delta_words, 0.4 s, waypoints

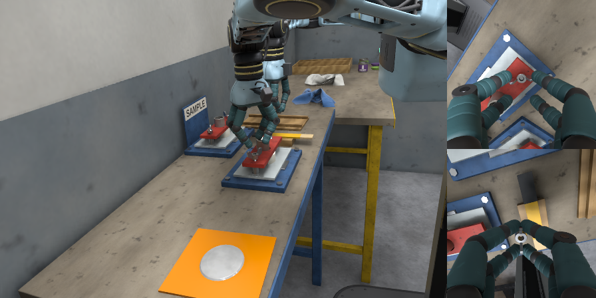R 121 260 937, 0 100 1, 59 -1 81, 0, tips 19 -8 130, 19 6 131, -19 7 130, -19 -7 130. L 42 264 714, 1 100 0, -95 1 -32, 23, tips 19 20 131, 19 -20 131, -19 -20 131, -19 20 131. Base. Camera 378, -4 37 93, 100 10 0

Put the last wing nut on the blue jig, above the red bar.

R left 24 down 17 near 85 ccw 12t500515492i500477487m500479488r500521488 L near 1 tipaway 0 open 1t500500501i500500500m500500500r500500500 B500500500
